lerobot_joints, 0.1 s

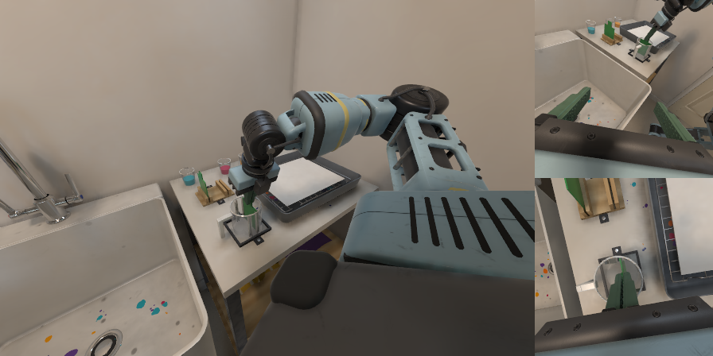R joints 11 109 30 132 -90 78 74, 434 -373 102, 32 -12 -94, -36 -93 0, 2. L joints 76 30 -17 126 -90 86 -11, 448 86 165, 14 -86 -50, -99 -17 1, 110. Torso joints 332. Base. Head -58 32. Camera 186 -76 405, 46 -72 -52, -84 -54 0
{"right_j1.pos": 10.6, "right_j2.pos": 109.4, "right_j3.pos": 30.5, "right_j4.pos": 131.6, "right_j5.pos": -90.5, "right_j6.pos": 77.5, "right_j7.pos": 73.6, "right_grip.pos": 2, "left_j1.pos": 76.2, "left_j2.pos": 30.0, "left_j3.pos": -17.4, "left_j4.pos": 125.5, "left_j5.pos": -90.2, "left_j6.pos": 86.3, "left_j7.pos": -11.4, "left_grip.pos": 100, "t1.pos": 332.5, "forward.pos": 0.0, "left.pos": 0.0, "turn_left.pos": 0.0, "pan.pos": -57.6, "tilt.pos": 31.7}

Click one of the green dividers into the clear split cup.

{"right_j1.pos": 10.9, "right_j2.pos": 109.6, "right_j3.pos": 30.7, "right_j4.pos": 131.3, "right_j5.pos": -89.9, "right_j6.pos": 77.8, "right_j7.pos": 73.3, "right_grip.pos": 0, "left_j1.pos": 76.2, "left_j2.pos": 30.0, "left_j3.pos": -17.4, "left_j4.pos": 125.5, "left_j5.pos": -90.2, "left_j6.pos": 86.3, "left_j7.pos": -11.3, "left_grip.pos": 100, "t1.pos": 332.6, "forward.pos": -0.1, "left.pos": 0.0, "turn_left.pos": 0.0, "pan.pos": -57.4, "tilt.pos": 31.7}
